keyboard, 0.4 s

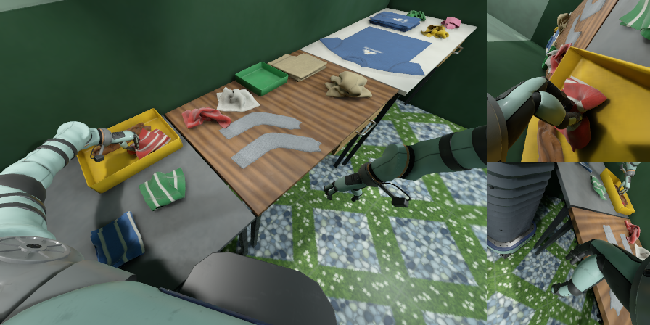R 297 528 236, 23 97 -6, -94 24 25, 53, tips 13 7 104, 18 72 106, 3 72 105. L -463 562 493, 2 97 22, -77 16 -62, 0, tips 14 -21 104, 17 -34 102, 4 -33 103. Base. Head 14 49. Camera 1382, -2 81 58, 100 2 0

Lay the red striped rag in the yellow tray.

L> d3 f9 s9 k3 l2
